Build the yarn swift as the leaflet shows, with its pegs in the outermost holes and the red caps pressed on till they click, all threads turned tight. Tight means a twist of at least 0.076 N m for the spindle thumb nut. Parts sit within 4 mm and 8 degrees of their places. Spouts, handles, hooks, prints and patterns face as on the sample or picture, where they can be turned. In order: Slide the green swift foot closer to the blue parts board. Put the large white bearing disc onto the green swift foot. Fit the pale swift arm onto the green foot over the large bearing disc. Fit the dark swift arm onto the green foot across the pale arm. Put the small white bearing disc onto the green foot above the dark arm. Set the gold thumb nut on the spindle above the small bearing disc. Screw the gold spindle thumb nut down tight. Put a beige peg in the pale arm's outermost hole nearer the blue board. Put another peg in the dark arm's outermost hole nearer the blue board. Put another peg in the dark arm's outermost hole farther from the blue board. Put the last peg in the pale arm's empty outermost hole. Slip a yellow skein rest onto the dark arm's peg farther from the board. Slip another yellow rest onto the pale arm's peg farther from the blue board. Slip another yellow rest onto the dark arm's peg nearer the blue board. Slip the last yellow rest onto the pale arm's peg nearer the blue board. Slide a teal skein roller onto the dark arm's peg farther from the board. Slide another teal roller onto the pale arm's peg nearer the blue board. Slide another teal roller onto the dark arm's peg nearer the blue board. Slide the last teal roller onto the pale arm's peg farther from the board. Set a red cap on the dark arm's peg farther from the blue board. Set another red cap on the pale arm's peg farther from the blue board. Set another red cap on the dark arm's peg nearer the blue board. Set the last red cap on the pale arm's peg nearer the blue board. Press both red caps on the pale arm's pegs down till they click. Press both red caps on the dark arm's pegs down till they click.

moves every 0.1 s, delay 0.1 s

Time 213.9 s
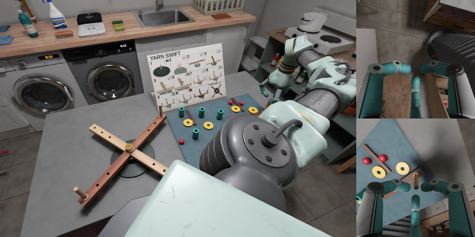C547 R606630400500600500570500429024t500480633i517510632m483510633e594564332 L381585203500600500547500588022t500519633i517490633m484491633e393532134 E439547

hold
hold
hold
R501506496t500502499i498499499m502499499e500509499
R501514495t500504498i495497497m505497497
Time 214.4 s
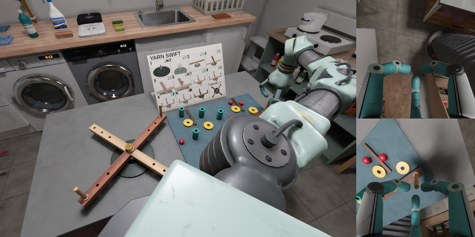C547 R605630400500600500570500429024t500480632i517510632m483510633e594564331 L381585203500600500547500588022t500519633i517490633m484491633e393532134 E439547

R501528494t500502499i498499499m502499499
R500538496t500503499i496497498m504497498
R500542498t500499502i502501502m498501502
R500540499i502501502
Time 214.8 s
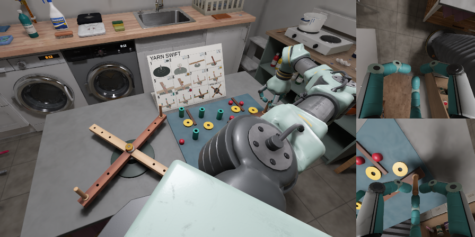C547 R605640399500600500570500429016t500483631i514508631m487507631e593571331 L381585203500600500547500588022t500519633i517490633m484491633e393532134 E439547

R500531499t500498501
R500522499
R500512498
hold
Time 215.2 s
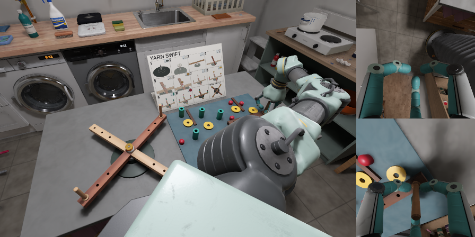C547 R605648399500600500570500429021t500481633i516509632m484509633e591575332 L381585203500600500547500588022t500519633i517490633m484491633e393532134 E439547

hold
hold
hold
Rt500506500i496498500m505498500
hold
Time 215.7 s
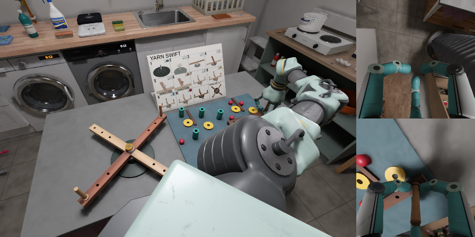C547 R605649399500600500570500429019t500483633i515509633m485509633e591576332 L381585203500600500547500588022t500519633i517490633m484491633e393532134 E439547

Rt500505500i496498500m505497500
Rt500504500i496497500m504497500
Rt500504500i496497500m505497500
Rt500501498i497498497m503498497
Rt500505495i492496493m508495492
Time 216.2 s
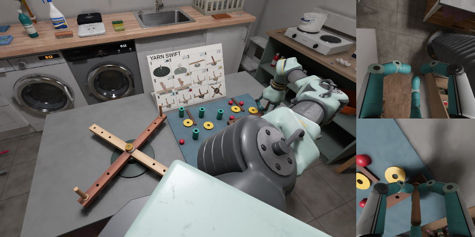C547 R605649399500600500570500429009t500488633i512506634m489506634e591576332 L381585203500600500547500588022t500519633i517490633m484491633e393532134 E439547

Rt500509492i488493489m512493488
R500496499t500509494m512493490
R500490499
R500481499
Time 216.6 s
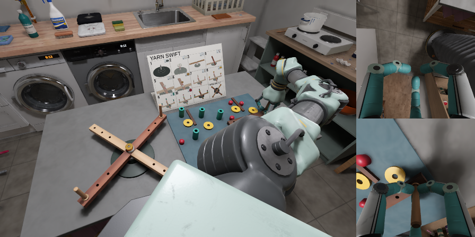C547 R605649399500600500570500429008t500488631i511506631m490506632e591575332 L381585203500600500547500588022t500519633i517490633m484491633e393532134 E439547

R499471498e507488495
R489464493
R475460485
R458464477
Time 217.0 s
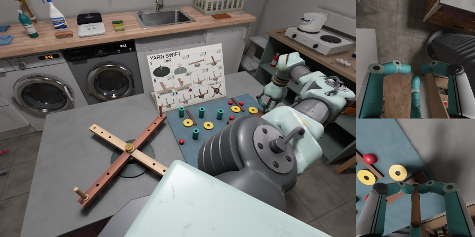C547 R604641398500600500570500429008t500488631i511506631m490505632e594571329 L381585203500600500547500588022t500519633i517490633m484491633e393532134 E439547

R444473470e519495473
R435483467
R431491466
R429495467e504508490
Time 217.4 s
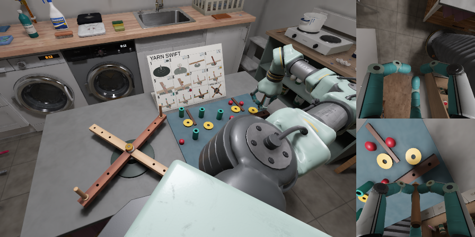C547 R591634392500600500570500429007t500488631i511506631m490505632e599570322 L381585203500600500547500588022t500519633i517490633m484491633e393532134 E439547

R428496468e500509496
R428497469e496511502
R428497471e493511508
R427497472e489510515
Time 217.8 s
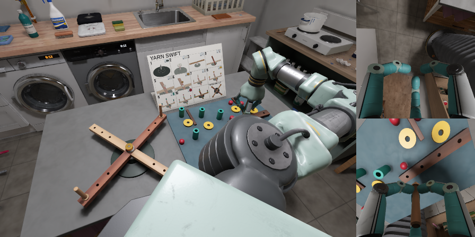C547 R567633381500600500570500429007t500488631i511506631m490505632e600573320 L381585203500600500547500588022t500519633i517490633m484491633e393532134 E439547

R427497474e485509522
R427496476e480506529
R427496477e476507533
R427496479e472499539
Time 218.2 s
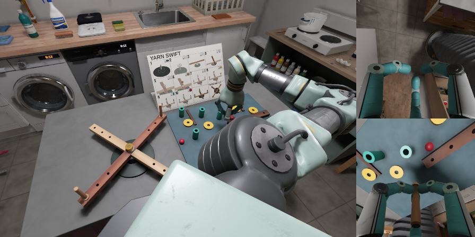C547 R547632375500600500570500429007t500488631i511506631m490505632e596575325 L381585203500600500547500588022t500519633i517490633m484491633e393532134 E439547

R427496481e468488545
R427496482e463474551
R427497484e456464555
R427497484e449457556
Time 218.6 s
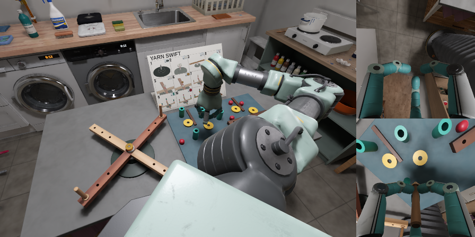C547 R525632369500600500570500429007t500488631i511506631m490505632e588573337 L381585203500600500547500588022t500519633i517490633m484491633e393532134 E439547

R427497486e438455556
R426497487
R425498488
R424498489
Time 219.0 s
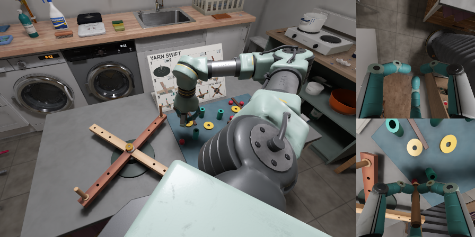C547 R503631365500600500570500429007t500488631i511506631m490505632e571560354 L381585203500600500547500588022t500519633i517490633m484491633e394532134 E439547

R424497491
R424497493
R424497495
R424497496
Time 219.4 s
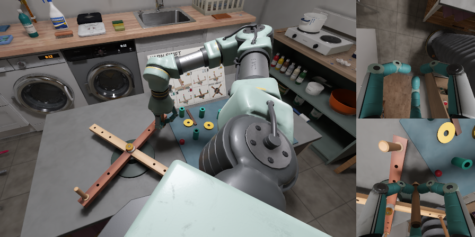C547 R480631363500600500570500429007t500488631i511506631m490506632e548551365 L381585203500600500547500588022t500519633i517490633m484491633e394532134 E439547

R424497498
R423496499
R423497501
R423496502e420495493
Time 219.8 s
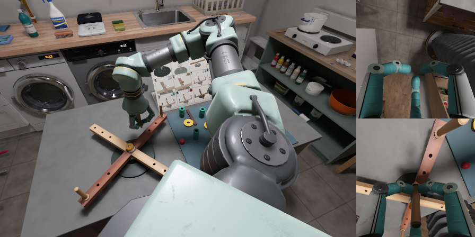C547 R457630362500600500570500429007t500488631i511506631m490506632e524548369 L381585203500600500547500588022t500519633i517490633m484491633e394532134 E439547

R423497504
R423496506
R423497507
R428499508
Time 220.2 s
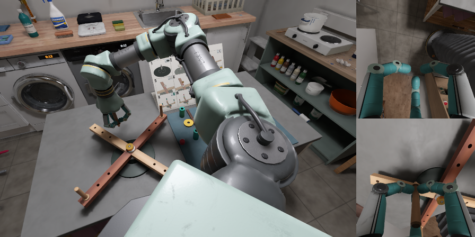C547 R434630364500600500570500429007t500488631i511506631m490506632e501547366 L382585203500600500547500588022t500519633i517490633m484491633e394532134 E439547

R435501507
R449505506
R466508504
R481508503
